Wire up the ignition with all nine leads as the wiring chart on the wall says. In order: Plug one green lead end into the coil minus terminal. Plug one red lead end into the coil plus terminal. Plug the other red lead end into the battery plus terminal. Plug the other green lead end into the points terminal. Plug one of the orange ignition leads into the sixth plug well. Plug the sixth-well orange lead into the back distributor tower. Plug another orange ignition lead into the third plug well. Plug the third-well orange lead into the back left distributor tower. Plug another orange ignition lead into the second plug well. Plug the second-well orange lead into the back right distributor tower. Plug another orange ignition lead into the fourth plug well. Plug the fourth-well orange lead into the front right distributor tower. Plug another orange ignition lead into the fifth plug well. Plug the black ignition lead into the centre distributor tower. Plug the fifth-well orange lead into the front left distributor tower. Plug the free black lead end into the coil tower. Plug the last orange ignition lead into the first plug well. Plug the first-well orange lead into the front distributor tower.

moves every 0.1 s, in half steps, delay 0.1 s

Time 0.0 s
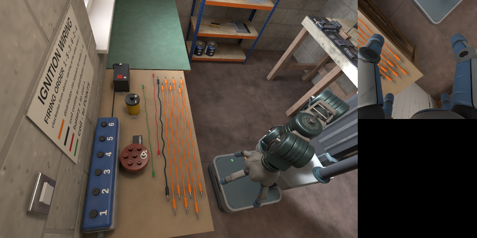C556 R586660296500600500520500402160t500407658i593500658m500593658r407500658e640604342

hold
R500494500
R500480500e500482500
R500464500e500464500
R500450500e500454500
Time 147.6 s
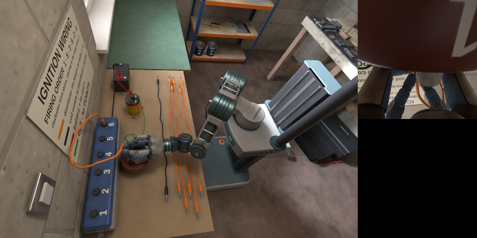C556 R469683326403495478519431430017t500479656i521500656m500515656r484500657e562637359

R497500501502500492500t500495502m500509501
R497498501504500487500t500498501i506500502m500503501r497500501
R497496501504500487500t500501500
R497496501502500486500
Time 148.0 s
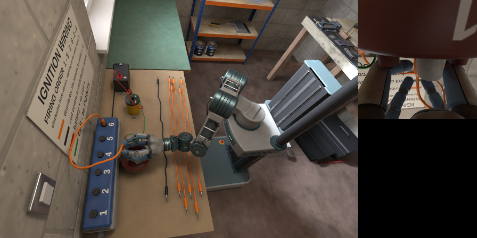C556 R468683326402501478515431429032t500474658i526500658m500525657r475500658e563631361

R497496501501500485500
R500494500501500485500
R500494500502500486500i499500500
R497494501503500484500i498500499
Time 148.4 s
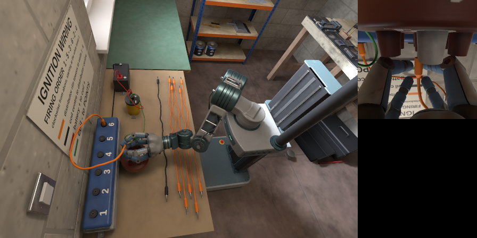C556 R468682326403511478508430429030t500476658i528500658m500525658r475500658e563623364

R497496501503500484500i497500499
R500496500502500486500
R500496500502500486500i497500499
R500496500502500487500i497500499
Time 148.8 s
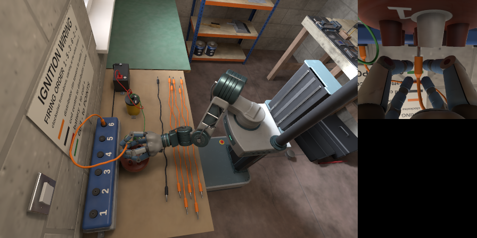C556 R468682326405522479501432427030t500476658i526500658m500525658r475500658e563617367

hold
Ri497500499
hold
hold
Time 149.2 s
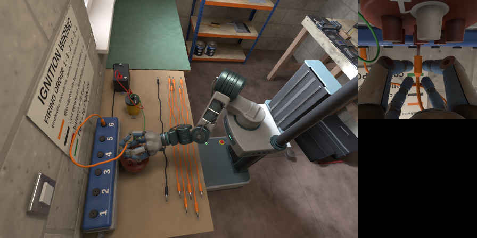C556 R468682326406526479498432427030t500476658i525500658m500525658r475500658e563615369

R505500504493500510500i498500499
R510500507489500519500
R509500504492500516500
hold
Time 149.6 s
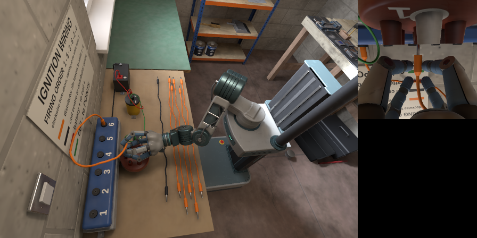C556 R469681327404517478504428430030t500476658i524500657m500525658r475500658e564619366

hold
hold
Rt500505500i501500500m500495500r506500500
hold
Rt500505500m500495500r506500500
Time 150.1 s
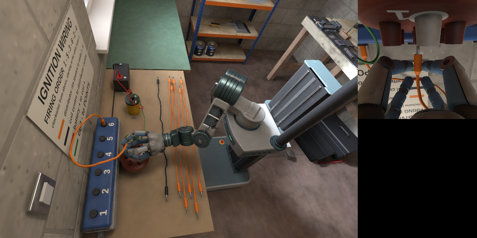C556 R469681327404516478504428430026t500478658i525500657m500523658r477500658e564620366

Rt500506500m500494500r506500500
Rt500501500m500494500r506500500
Rt500500499m500493499r506500499
Rm500492499r506500500
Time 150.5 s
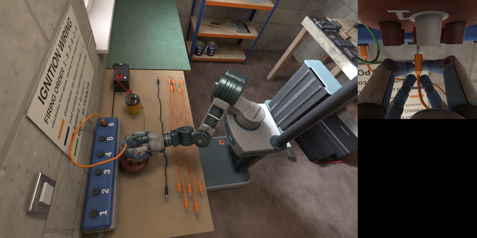C556 R469681327404516478504428430020t500480659i525500657m500519659r485500658e564620366

Rm500492499r506500500
Rm500497498r507500499
hold
Rt500511495i484500493m500478488r519500489
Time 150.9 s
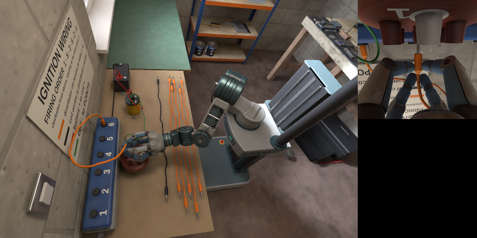C556 R469681327404516478504428430019t500480658i525500657m500518660r487500659e564620366

Rt500521489i470500483m500464477r533500477
Rt500526483i461500474m500455466r541500466
Ri462500474r540500466
R497498501503500495500t500524484m500457466r540500465
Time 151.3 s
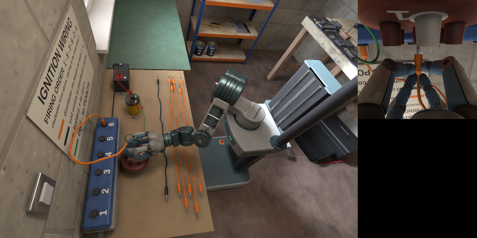C556 R469681326404516478504428430010t500485655i521500656m500514658r489500658e564620366

R490498497508500484500i462500473r541500465
R489500495510500483500
R493508497506500487500
R497516501
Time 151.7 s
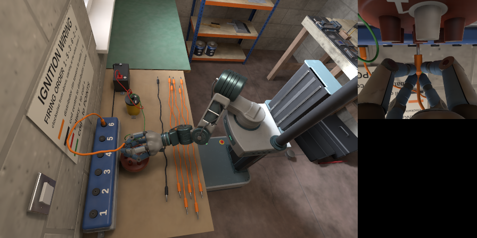C556 R468681326406525479498432427010t500485655i521500656m500514658r490500658e563615368

R499520502502500496500
R499526502
R497522501
R499528502
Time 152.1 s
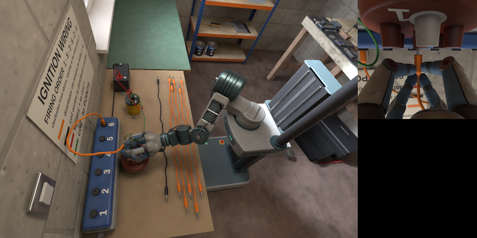C556 R468684326406526479497432427010t500485655i521500656m500514658r489500658e562616367

R497534501
R499538502
R497542501
R496534500
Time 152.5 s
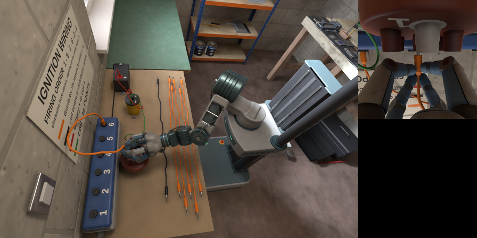C556 R468687326406526479497432427010t500485655i521500656m500514658r489500658e562618366

hold
hold
hold
hold
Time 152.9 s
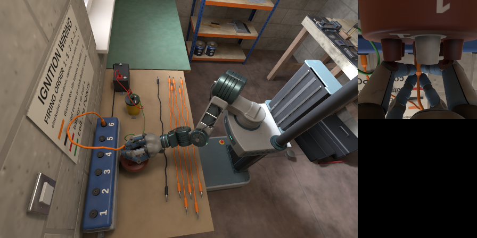C556 R468687326406525479498431427010t500485655i521500656m500514658r489500658e561618366

hold
hold
hold
hold
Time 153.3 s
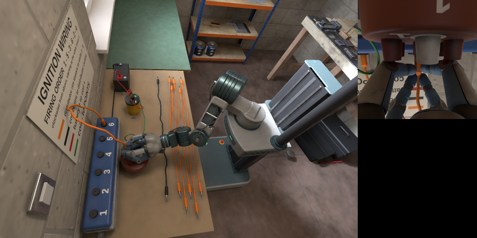C556 R468687326406525479498431427010t500485655i521500656m500514658r489500658e561618366

hold
hold
hold
hold
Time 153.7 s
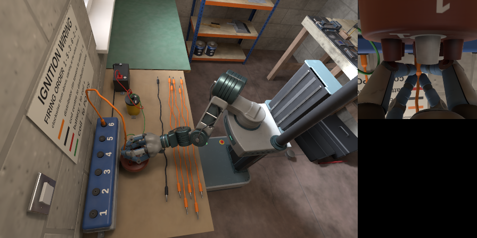C556 R468687326406525479498431427010t500485655i521500656m500514658r489500658e561618366

hold
hold
hold
hold
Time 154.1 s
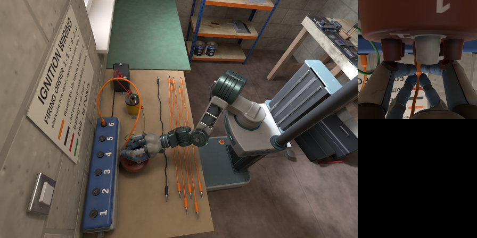C556 R468687326406525479498431427010t500485655i521500656m500514658r489500658e561618366

hold
hold
hold
hold
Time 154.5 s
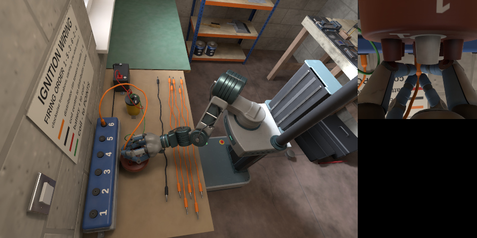C556 R468687326406525479498431427010t500485655i521500656m500514658r489500658e561618366

hold
hold
hold
hold
